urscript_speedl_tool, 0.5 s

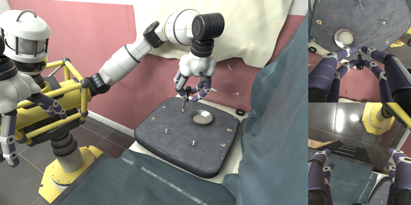R -445 454 445, 0 100 0, 24 0 97, 202, tips 29 -117 235, 29 116 235, -29 116 235, -29 -116 235. L 176 452 708, -3 98 21, -100 -3 -4, 11, tips 29 19 235, 29 -18 235, -29 -22 235, -29 24 235. Camera 672, 0 58 82, 100 0 0

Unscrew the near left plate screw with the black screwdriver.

speedl(in_tool([0.000, 0.000, 0.000, 0.00, 0.00, 0.00]), a=5) # right
rq_move(0) # right
set_thumb([0.000, 0.000, 0.000]) # right
set_index([0.000, 0.000, 0.000]) # right
set_middle([0.000, 0.000, 0.000]) # right
set_ring([0.000, 0.000, 0.000]) # right
speedl(in_tool([-0.015, 0.039, 0.002, -0.06, 0.00, 1.54]), a=5) # left
rq_move(240) # left
set_thumb([0.000, 0.000, 0.000]) # left
set_index([0.000, 0.000, 0.000]) # left
set_middle([0.000, 0.000, 0.000]) # left
set_ring([0.000, 0.000, 0.000]) # left
